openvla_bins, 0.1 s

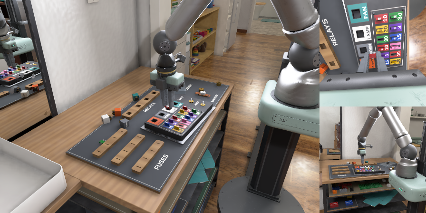R 30 -11 882, 6 85 52, 82 26 -51, 17. Base. Camera 521, 0 -87 -49

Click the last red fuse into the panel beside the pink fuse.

134 131 123 115 123 134 0 128 128 128
